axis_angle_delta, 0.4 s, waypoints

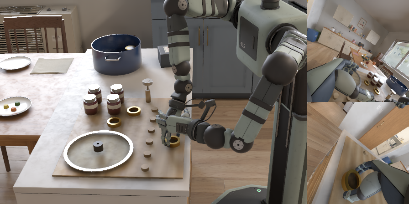R 438 41 828, 0 0 -100, 79 61 1, 60, tips 13 3 105, 20 76 106, 5 75 105, -8 34 55. L 486 214 1052, -16 -98 -14, -99 16 0, 71, tips 12 2 104, 17 -81 105, 4 -81 105, -11 -81 102. Base. Camera 847 1395 1792, -21 -84 -49, -96 27 -5

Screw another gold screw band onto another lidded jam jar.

right position: 0.0 0.0 -0.4; rotation: 0.47 -0.79 0.39 0.1; gripper: 5.2; thumb: 0.0 0.2 0.0; index: 0.0 -0.7 0.0; middle: 0.0 -0.5 0.0; ring: 0.0 0.0 0.0
left position: 0.0 -0.1 0.0; rotation: 0.12 -0.18 0.98 0.7; gripper: 7.1; thumb: 0.0 0.0 0.0; index: 0.0 -0.1 0.0; middle: 0.0 0.0 0.0; ring: 0.0 0.0 0.0
base: 0.0 0.0 0.0
